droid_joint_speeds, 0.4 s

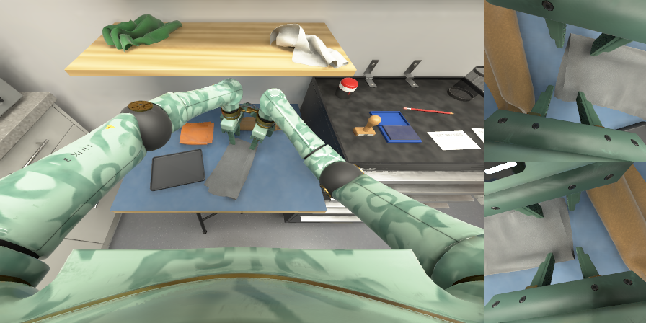R joints 50 2 -36 65 72 -114 1, 549 -52 855, 3 20 -98, 94 -34 -4, 42. L joints 80 -5 -99 31 117 -85 -49, 579 29 852, -4 -7 -100, -94 35 1, 45. Torso joints 359. Base. Head 0 58. Camera 128 0 1381, 53 0 -85, 0 -100 0

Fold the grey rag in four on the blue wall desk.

[0.00, 0.00, 0.00, -0.02, -0.02, 0.03, -0.03, 0.62, -0.02, -0.04, 0.01, -0.10, 0.00, 0.00, -0.06, 0.59, 0.000, 0.000, 0.000, 0.000, 0.00, 0.00]
